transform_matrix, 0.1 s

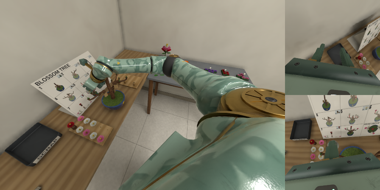R 627 -66 221, 54 43 -72, 62 -78 0, 0. L 613 429 342, 71 -19 -67, -26 -97 0, 50. Base. Head -40 48. Camera 141 -50 591, 51 -43 -75, -64 -77 0
right matrix: 0.564 0.623 0.542 0.627 0.447 -0.782 0.434 -0.066 0.694 -0.002 -0.720 0.221; gripper: 0.000
left matrix: 0.651 -0.255 0.715 0.613 -0.172 -0.967 -0.189 0.429 0.739 0.000 -0.674 0.342; gripper: 0.050
base: 0.000 0.000 0.000
head: -0.699 0.842

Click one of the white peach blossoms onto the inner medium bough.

right matrix: 0.575 0.620 0.533 0.626 0.451 -0.784 0.426 -0.067 0.682 -0.005 -0.731 0.210
left matrix: 0.652 -0.255 0.714 0.614 -0.172 -0.967 -0.189 0.429 0.738 0.000 -0.675 0.341
